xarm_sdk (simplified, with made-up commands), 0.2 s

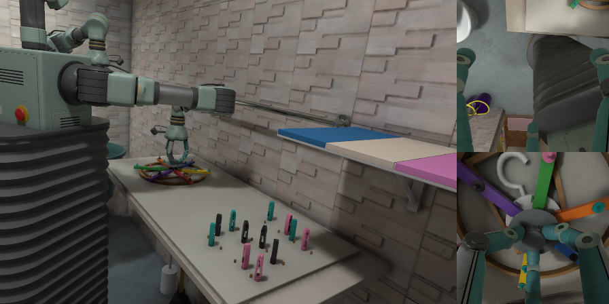R 426 -253 911, -4 0 -100, 99 10 -4, 24, tips 0 -19 146, 18 11 146, -17 10 146. L 326 54 1166, 0 0 -100, 0 -100 0, 142, tips 0 82 147, 71 -41 147, -71 -41 147. Base. Camera -641 -867 1279, 91 33 -25, 36 -93 10
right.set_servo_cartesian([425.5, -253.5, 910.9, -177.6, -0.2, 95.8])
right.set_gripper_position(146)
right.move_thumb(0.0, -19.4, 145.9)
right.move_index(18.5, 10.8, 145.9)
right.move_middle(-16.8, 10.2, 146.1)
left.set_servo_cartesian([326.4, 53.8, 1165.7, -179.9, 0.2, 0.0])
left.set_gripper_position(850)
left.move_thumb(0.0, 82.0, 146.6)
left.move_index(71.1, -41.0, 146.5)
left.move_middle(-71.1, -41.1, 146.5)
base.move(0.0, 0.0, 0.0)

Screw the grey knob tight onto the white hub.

right.set_servo_cartesian([425.1, -254.1, 905.3, -178.0, -0.5, 95.8])
right.set_gripper_position(57)
right.move_thumb(0.0, -5.4, 139.4)
right.move_index(-0.4, -0.3, 134.9)
right.move_middle(1.2, 0.8, 136.9)
left.set_servo_cartesian([326.1, 53.6, 1165.8, -180.0, 0.1, 0.0])
base.move(-0.2, 0.1, 0.0)
